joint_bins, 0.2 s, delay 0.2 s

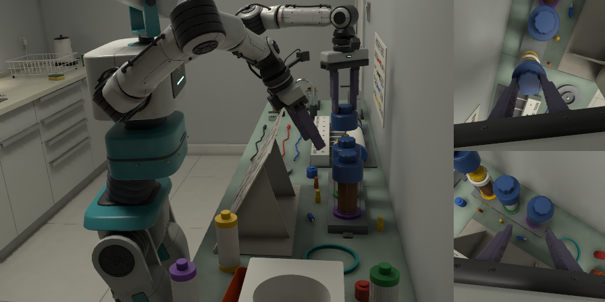R joints 129 34 -122 118 -91 56 -114, 490 -102 1038, 44 14 -89, 30 -95 0, 72. L joints 111 12 -114 49 118 -89 142, 602 137 1055, 0 0 -100, -94 -33 0, 47. Torso joints 380. Base. Camera 393 -1307 1444, -10 94 -33, 99 8 -7

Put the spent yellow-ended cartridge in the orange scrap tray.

116 105 135 99 136 126 112 143 134 150 122 142 126 128 130 68 128 128 128 128
